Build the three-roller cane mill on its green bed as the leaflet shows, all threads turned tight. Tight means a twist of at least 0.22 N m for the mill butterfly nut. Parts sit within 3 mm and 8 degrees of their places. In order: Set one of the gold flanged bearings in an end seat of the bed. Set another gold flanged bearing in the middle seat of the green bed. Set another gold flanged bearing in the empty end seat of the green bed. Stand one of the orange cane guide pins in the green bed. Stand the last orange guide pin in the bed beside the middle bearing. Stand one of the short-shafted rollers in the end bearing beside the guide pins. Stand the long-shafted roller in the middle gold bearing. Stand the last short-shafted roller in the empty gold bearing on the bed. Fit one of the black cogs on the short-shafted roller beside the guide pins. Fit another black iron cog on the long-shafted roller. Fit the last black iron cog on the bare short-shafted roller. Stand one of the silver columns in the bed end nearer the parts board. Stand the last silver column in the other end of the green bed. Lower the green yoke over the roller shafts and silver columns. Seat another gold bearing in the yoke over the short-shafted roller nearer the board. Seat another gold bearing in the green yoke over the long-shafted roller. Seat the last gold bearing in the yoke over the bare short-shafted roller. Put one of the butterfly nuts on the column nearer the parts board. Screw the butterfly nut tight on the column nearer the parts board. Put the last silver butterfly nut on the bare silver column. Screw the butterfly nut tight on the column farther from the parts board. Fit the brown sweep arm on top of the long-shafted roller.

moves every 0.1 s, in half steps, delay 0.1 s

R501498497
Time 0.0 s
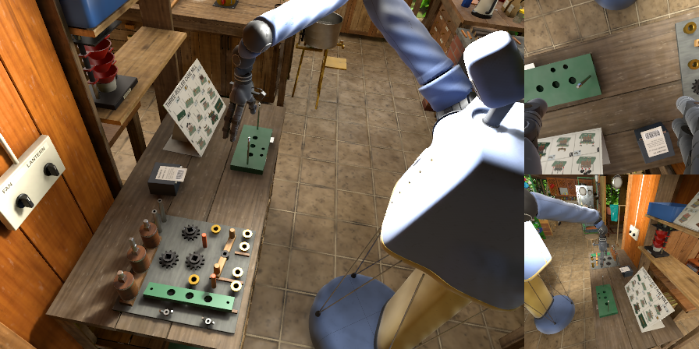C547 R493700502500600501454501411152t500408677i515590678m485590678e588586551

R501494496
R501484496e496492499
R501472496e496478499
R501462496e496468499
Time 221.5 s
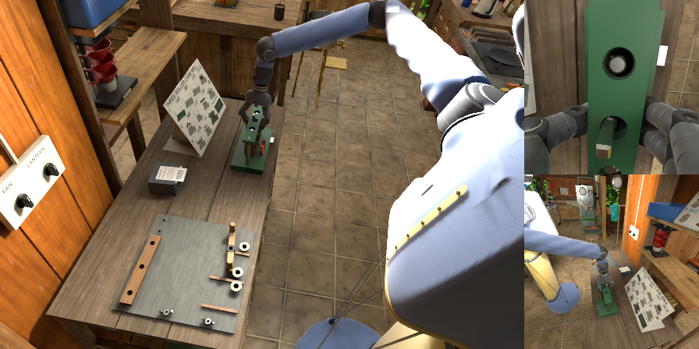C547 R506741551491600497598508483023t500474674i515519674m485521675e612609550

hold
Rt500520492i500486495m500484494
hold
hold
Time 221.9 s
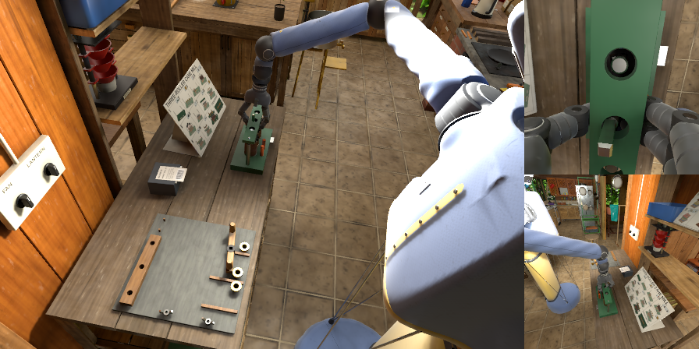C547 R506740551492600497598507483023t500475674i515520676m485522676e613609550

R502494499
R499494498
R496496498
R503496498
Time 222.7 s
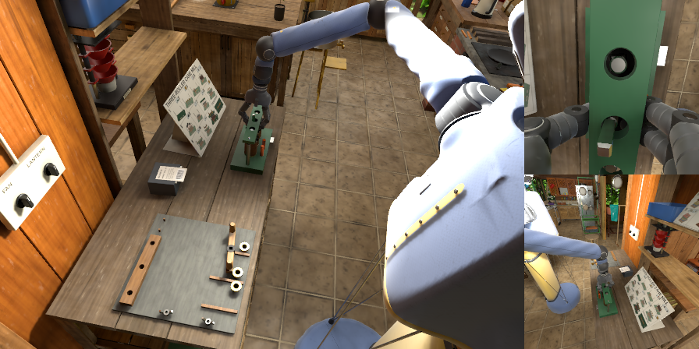C547 R506740551492600497598508483023t500475675i515520676m485522676e613609550

R503496500
R502496503
R502496499
R503496493
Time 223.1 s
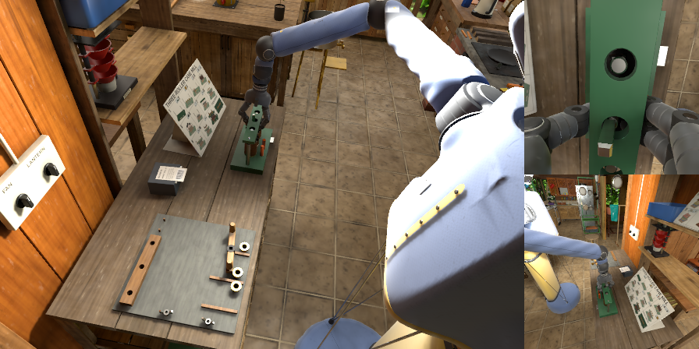C547 R506740551492600497598508483023t500475675i515520676m485522676e613609550

R501496492
R502496496
R503496498
R503500498
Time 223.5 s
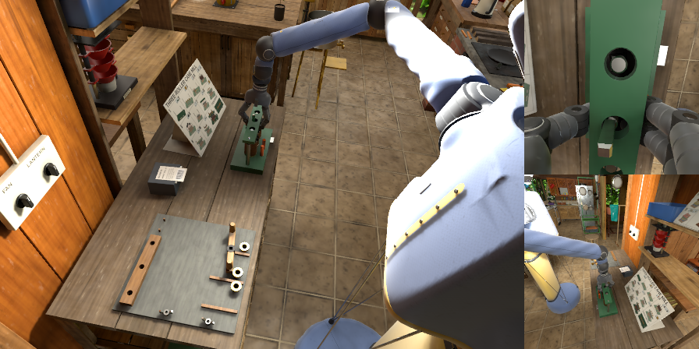C547 R506740551492600497598508483023t500475675i515520676m485522676e613609550

R503502498
R503506498
R503508498
R503512498
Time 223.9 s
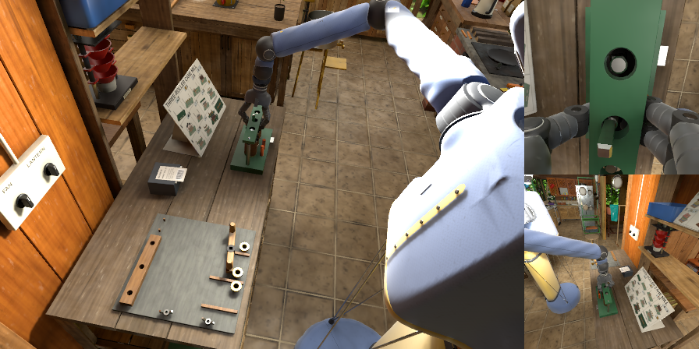C547 R506740551491600497598508483023t500475675i515519675m485522676e613610550

R503514498
R502490499500500500500t500521491i500488496m500486495
hold
hold
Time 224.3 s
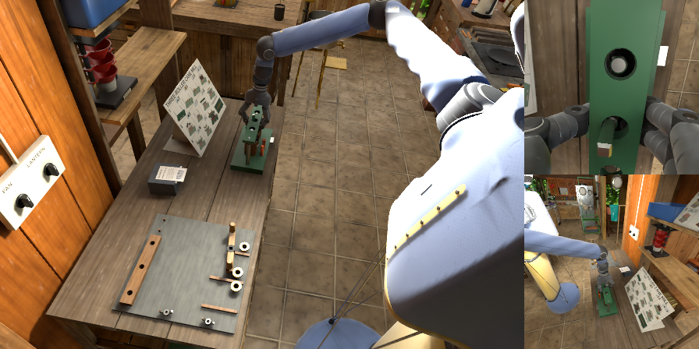C547 R506740551491600497598508483023t500476674i515520675m485522676e613610550

hold
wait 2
R502488496
hold
hold
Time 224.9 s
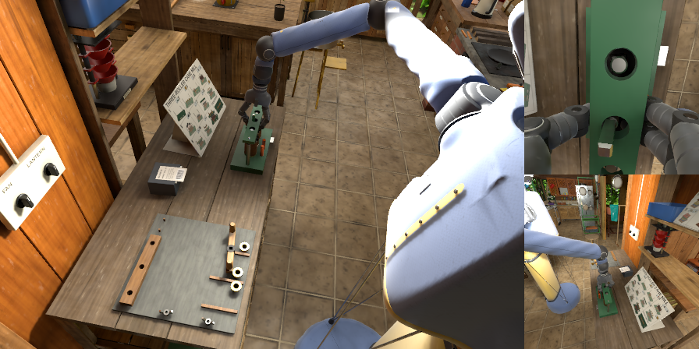C547 R506740551491600497598508483023t500476674i515520675m485523676e614610550

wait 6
R502496496t500510497i500493498m500492498
Rt500499500i500499500m500499500
Rt500499500i500501500m500501500
Rt500498500i500503500m500503500
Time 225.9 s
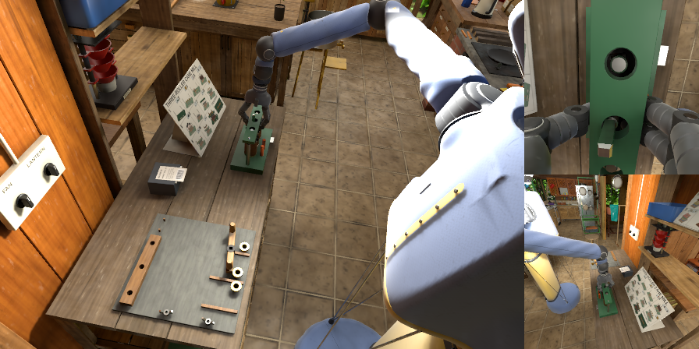C547 R506740551491600497598508483025t500474675i515520676m485523676e614610550

Rt500498500i500504500m500504500
Rt500492500i500511500m500509500
Rt500480501i500522501m500520501
Rt500480501i500526501m500523500
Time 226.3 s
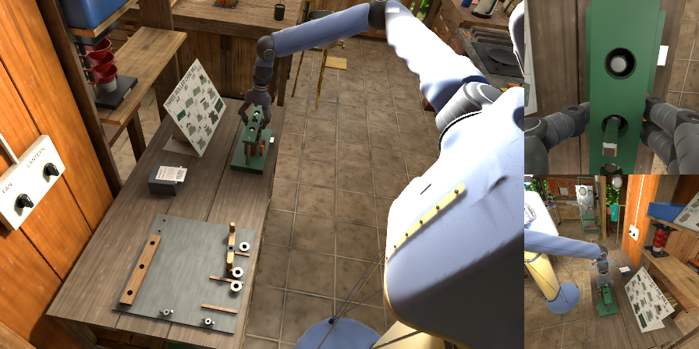C547 R506740551491600497598508483037t500469675i515527676m485530677e613610550

Rt500488501i500524501m500521500
Rt500497500i500514500m500508500
Ri500499501m500498501
Rt500501500i500493501m500494501
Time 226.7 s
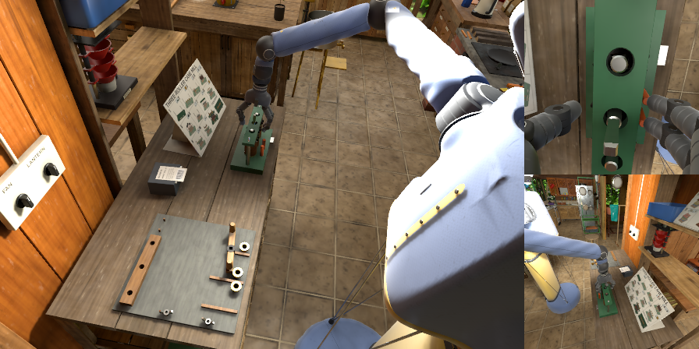C547 R506740551491600497598508483079t500452676i515554677m485552677e613610550

Ri500493501
hold
hold
hold
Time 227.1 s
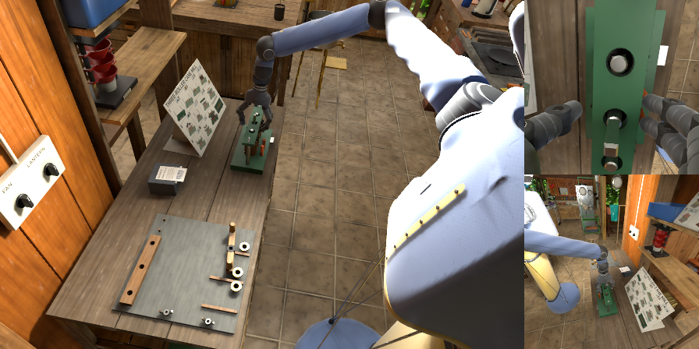C547 R506740551491600497598508483073t500452676i515547678m485547678e613610550

R502482499
R502468496499500498500
R502446482499502498500
R499434461
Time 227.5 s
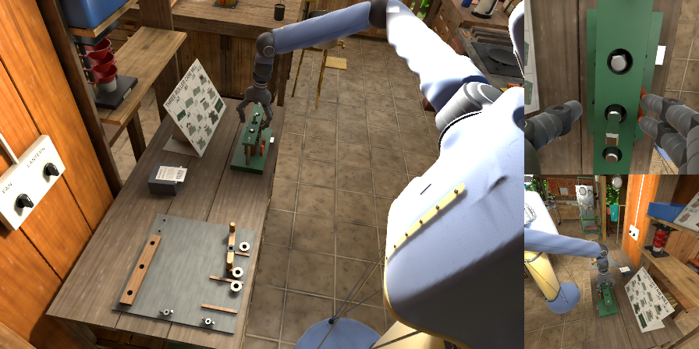C547 R506736551492600496598507483072t500452676i515547678m485547678e614609550

R497444433500504497500
R495464406e477484495
R493484393500504497500e465488493
R493498393500504497500t500504500i500496500m500496500
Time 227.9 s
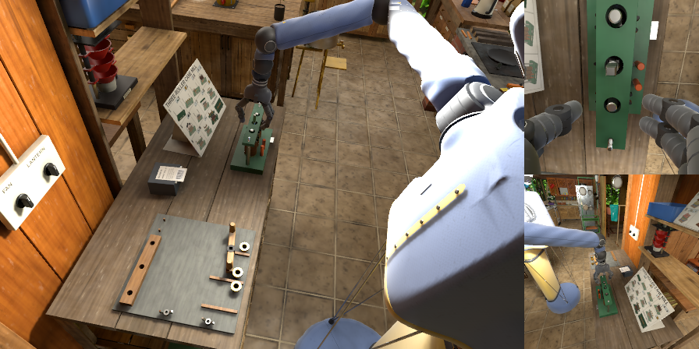C547 R505726532493600498598507480072t500452676i515547678m485547678e612604550

R495508393499504496500t500512500i500488500m500488500
R497512392498504497500t500512500i500488500m500488500
R496514390499504498500t500511500i500488500m500488500e450504489
R497516392499504498500t500506499i500495499m500495499e446502487
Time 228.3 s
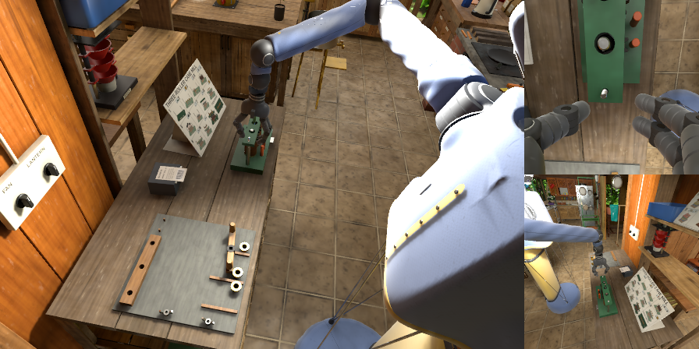C547 R504729512495600498597505477051t500463676i515536678m485536678e605605548

R494514391499504498500t500502500i500497500m500497500e442504484
R495514393499504498500t500506499i500495499m500494499e441508483
R495514393499504498500t500514496i500488497m500488497e436510479
R497514392499504498500t500502500i500497500m500498500e435510477
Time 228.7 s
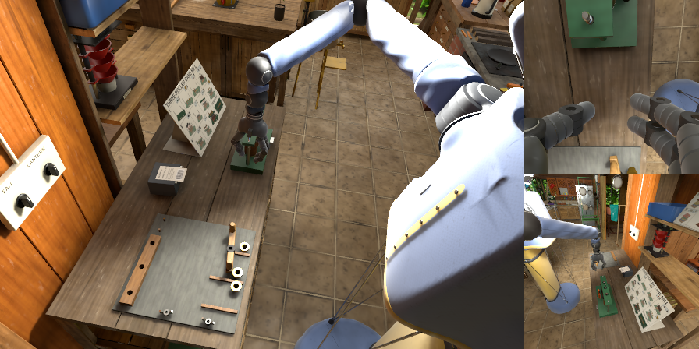C547 R502733489496600498596504474037t500470676i515530678m485529678e592605545

R495514393499504498500t500495502i500503501m500503501e428512470
R494516391499504498500m500506502e425516467
R494514391499504498500e427516466
R497514392499504498500e426516462
